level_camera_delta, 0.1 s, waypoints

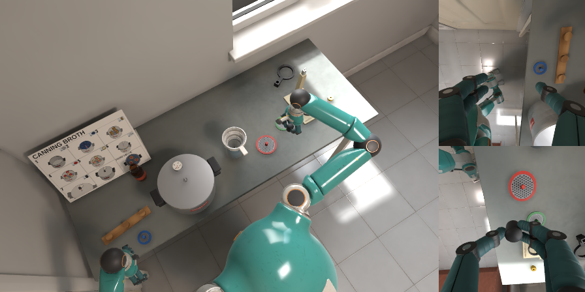R 241 1233 620, 1 100 1, -47 -1 88, 18, tips 0 -17 145, 12 17 146, -12 18 147. L -364 1203 64, 0 100 0, -48 0 88, 80, tips 0 49 145, 12 -48 147, -12 -48 147. Base. Camera 1424, -5 92 40, 100 5 0

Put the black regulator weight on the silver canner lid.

R419481463499497500486t500513495i500491497m500489496 L499500500500500500501t500500500i500499500m500499500 B500500500
